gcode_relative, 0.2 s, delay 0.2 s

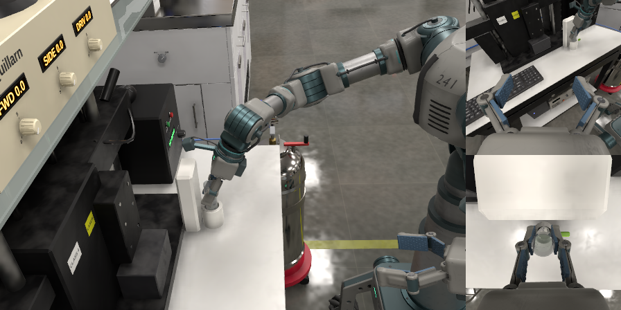R 622 66 90, 44 2 -90, 5 -100 0, 26. L 290 423 267, 87 -40 -29, -47 -85 -23, 96. Base. Camera 449 912 805, 10 -81 -57, -99 -7 -7

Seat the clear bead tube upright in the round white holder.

T1 G91 G1 X-0.6 Y-0.5 Z-0.9 A0.0 B0.0 C0.0 S17.2
